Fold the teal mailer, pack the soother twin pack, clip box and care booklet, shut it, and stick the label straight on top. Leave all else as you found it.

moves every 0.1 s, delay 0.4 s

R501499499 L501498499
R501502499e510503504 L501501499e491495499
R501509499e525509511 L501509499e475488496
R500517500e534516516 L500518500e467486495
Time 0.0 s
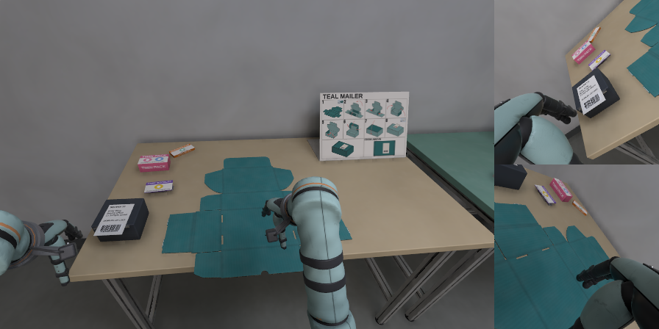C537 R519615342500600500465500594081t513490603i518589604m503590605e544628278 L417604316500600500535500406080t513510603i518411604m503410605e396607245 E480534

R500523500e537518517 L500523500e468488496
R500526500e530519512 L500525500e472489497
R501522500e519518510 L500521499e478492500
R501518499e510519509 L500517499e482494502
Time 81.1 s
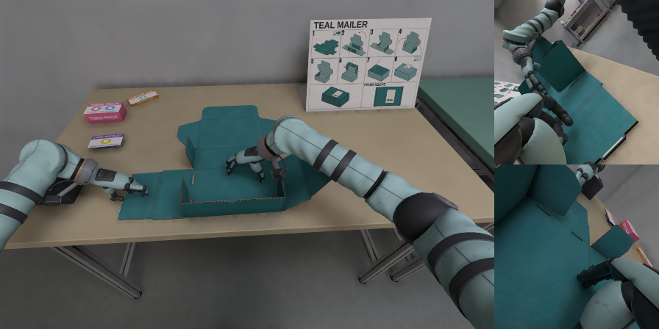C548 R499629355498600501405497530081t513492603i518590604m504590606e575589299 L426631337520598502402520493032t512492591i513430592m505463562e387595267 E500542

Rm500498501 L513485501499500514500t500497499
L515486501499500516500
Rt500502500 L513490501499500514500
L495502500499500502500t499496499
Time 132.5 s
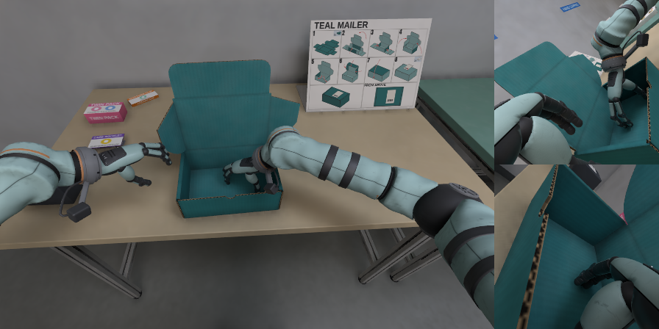C548 R497629347499600501409499541075t513496604i518580605m503587604e582584300 L454597331530592527436540435053t513493605i518428606m503428605e375582255 E500542

R516451499498503509500t499490500i500506500m500494500 L527506516489489509500m500499500
R521459502497504515500t499480501i501514500m500502500 L525509518489490509500t500501500
R525464504496505517500 L518524515493493506500
R528466506496505517500 L508541510
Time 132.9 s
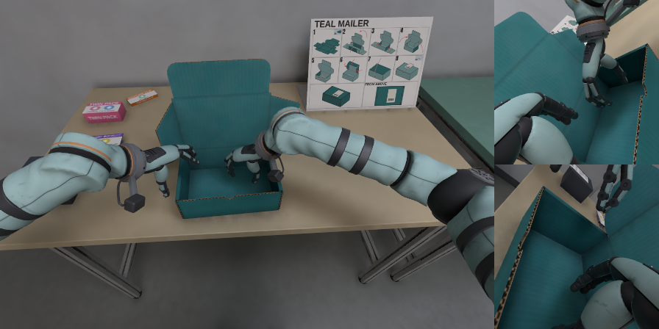C548 R499614345499600500409499542040t514517604i517564605m503577606e585575301 L466601332513598514445519419080t513509603i518414605m503411605e385583273 E500542

R528467506497505518500 L501550506
R527468506497505518500 L500550505
R527468507496505518500 L500536503
R527468510496505518500 L499520500
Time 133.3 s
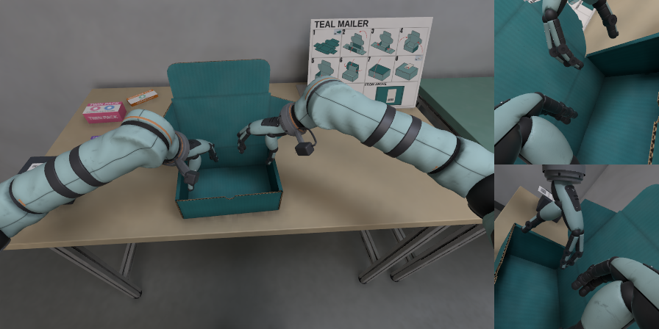C548 R506596345481598497413484547057t513505605i518574605m503575606e596570298 L475607339500600500456500410080t513511603i518413605m503411605e399582289 E500542

R522469516497506518500 L499512499
R514470522497506518500 L500509499
R505473528497505518500 L499509499
R499477533497505518500 Lm501500501
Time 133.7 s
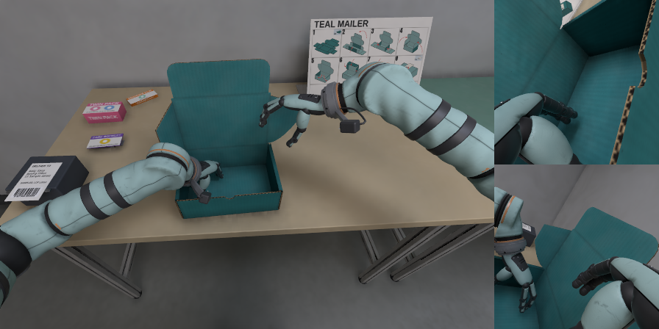C548 R518582349455589495424465555060t513503605i518575605m503576606e606571291 L477627342499600500457499410080t513511603i518413605m503411605e403592284 E500542

R496479536497506518500 Li500497499m502500501
R493481534497506517500 Lm502500502
R483494520498504511500 Li500497499
R472510505
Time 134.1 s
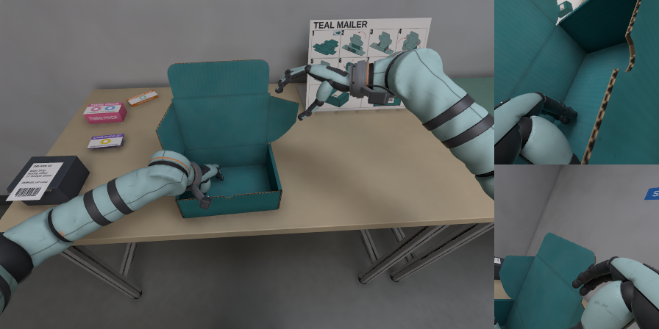C548 R523568359433574496440450562060t513503605i518575605m503576605e605574291 L476629343500600502457502410080t513511603i517413605m502410604e402594284 E500542

R466518497 Lt500498501
R467518496501500500500 Li500501500
R479511496507497500500
R493504497513493500500
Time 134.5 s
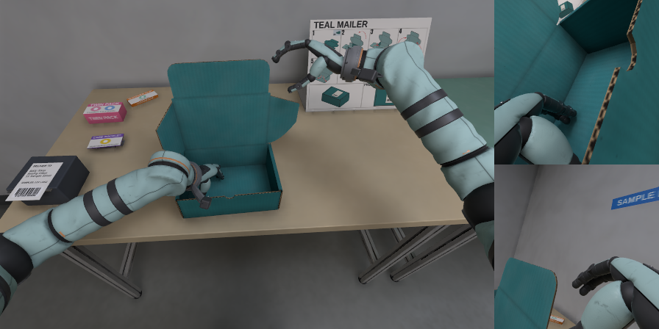C548 R519562371418557497457441568060t513503605i518575605m503576605e595577297 L476629343500600503457503410080t513512603i518411604m503411604e402594284 E500542

R500500497515491500500 Lm501499502
R501499497516491501500 L500508499
R501499497516490501500 Lt499498501
R501500497516490500500
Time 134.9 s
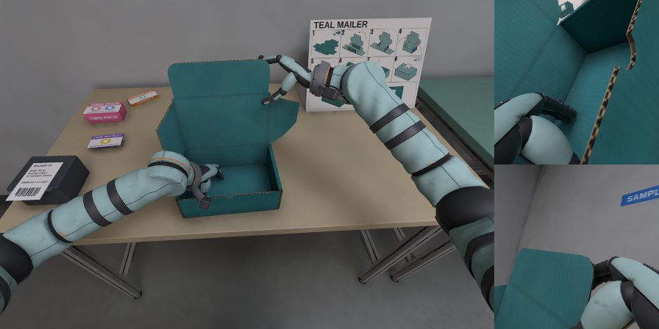C548 R507569370418557499456438565060t513503605i518575605m503576605e589583298 L477629343501600503457503410080t513511603i518411604m503411605e403594284 E500542

R500500497516491500500
R500499496516491500500
R501499496516491501500
R501500495516491501500 Lm502498501
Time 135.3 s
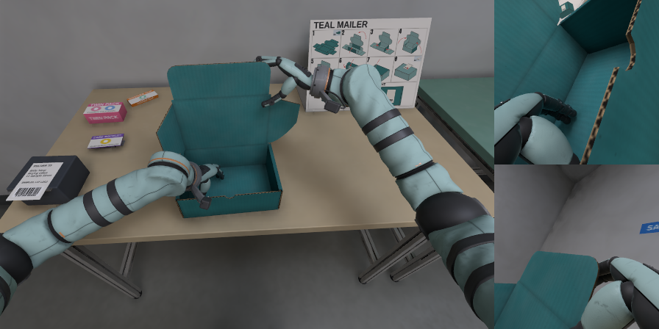C548 R506569368417556501449424541060t513503605i518575605m503576605e582586298 L476629343501600503457503410080t513511603i518411604m503411605e402595284 E500542

R500501495517491501500t497500500
R501502495517492501500
R501503495516492502500t494500500
R501505496517491502500e486498504
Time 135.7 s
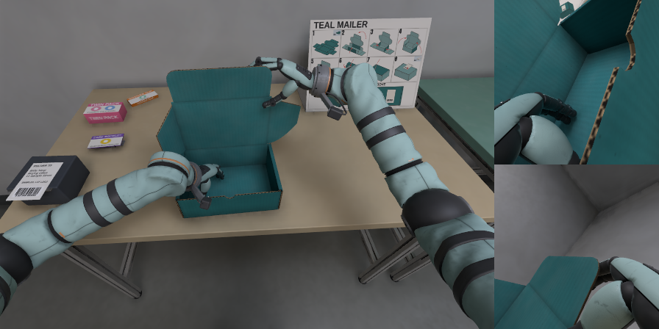C548 R507569367416555503446417514060t515503605i518575605m503576605e577587300 L477629343501600503457503410080t513511603i518411604m503411605e402595284 E500542

R501508496517490502500t492500499e484498504
R501511496517490502500t491499499e483498504
R502516497516491502500t490497499e483499503
R502521498515492502500t490495499i502496501e485500502
